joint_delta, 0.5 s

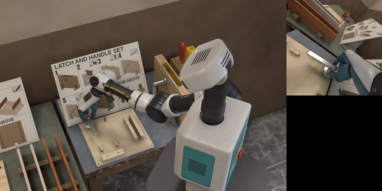R joints 42 10 52 39 -73 -60, 606 -238 58, 0 0 -100, 65 76 0, 8, tips 15 30 125, 15 62 126, 7 44 69, -10 41 61, -22 40 55. Torso joints 401. Base. Camera -185 806 1498, 31 -63 -71, -90 -44 0

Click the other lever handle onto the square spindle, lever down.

R481504633488404571492t500503499i500496499m500500501r500500501l501500501 B500500500
